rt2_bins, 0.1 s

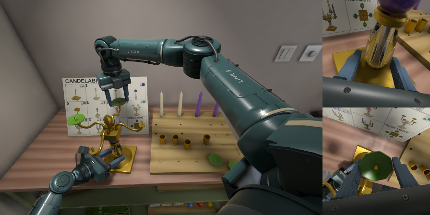R 594 -188 234, -1 1 -100, -4 -100 -1, 58. L 502 -107 44, 28 -90 -33, -96 -29 0, 54. Base. Head -35 37. Camera 99 -50 567, 65 -46 -61, -58 -81 0

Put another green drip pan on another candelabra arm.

0 128 128 128 128 128 128 88 128 128 128 128 128 128 129 128 128 128 128 128
